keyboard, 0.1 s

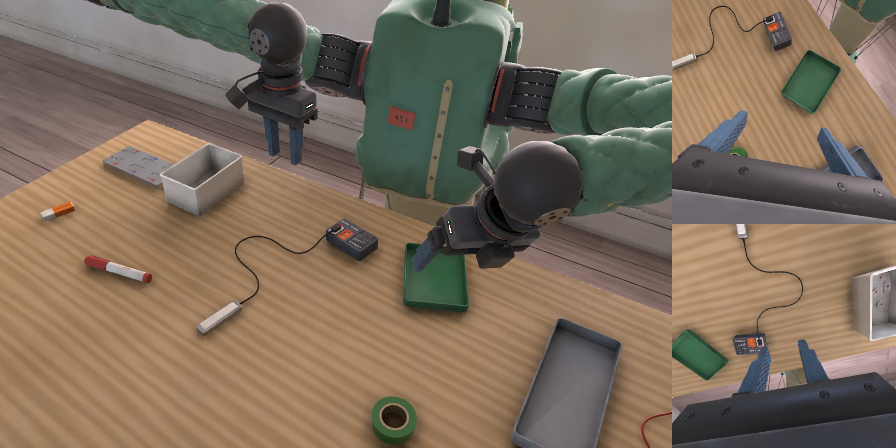R -85 499 801, 0 100 0, -82 0 57, 39. L 171 512 544, -21 90 38, 97 13 22, 98. Camera 1541, 0 64 77, 100 -1 0

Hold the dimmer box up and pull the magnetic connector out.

R> d12 f4 s1 e1 x9 L> a8 f7 w19 i2 q3
